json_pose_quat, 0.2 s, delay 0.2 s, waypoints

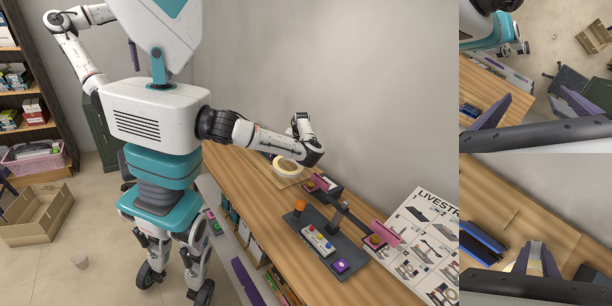R 544 -482 88, 29 -8 -95, -22 -97 1, 26. L 339 281 472, 0 0 -100, 0 100 0, 128. Base. Camera -492 -454 720, 78 27 -56, 37 -93 6
{"right": {"position": [0.544, -0.482, 0.088], "rotation": [0.022, 0.983, -0.110, 0.148], "gripper": 0.026}, "left": {"position": [0.339, 0.281, 0.472], "rotation": [0.000, 0.000, -1.000, 0.000], "gripper": 0.128}, "base": [0.000, 0.000, 0.000]}

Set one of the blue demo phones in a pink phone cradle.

{"right": {"position": [0.551, -0.469, 0.103], "rotation": [0.029, 0.981, 0.039, 0.186], "gripper": 0.017}, "left": {"position": [0.340, 0.281, 0.472]}, "base": [0.000, 0.000, -0.001]}
